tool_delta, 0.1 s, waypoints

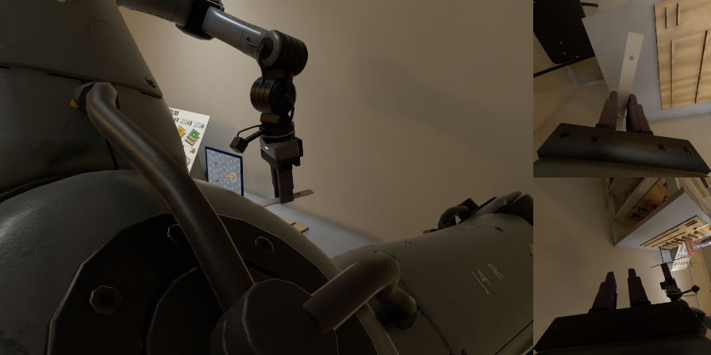R 197 309 493, 7 50 86, -100 0 8, 23. L 31 339 832, 10 99 4, -35 0 94, 19. Base. Camera 555, 0 34 94, 100 1 0

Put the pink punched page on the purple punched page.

R500501502 L500501500500500500496 B483527574
